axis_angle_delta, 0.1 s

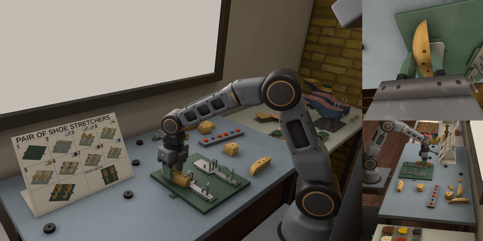R 468 178 46, 0 0 -100, 4 -100 0, 34. Base. Camera -139 751 600, 65 -65 -40, -69 -73 5

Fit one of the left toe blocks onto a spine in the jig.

position: 0.0 0.0 -0.2; rotation: -0.53 0.83 -0.15 0.1; gripper: 4.6
base: 0.0 0.0 0.0
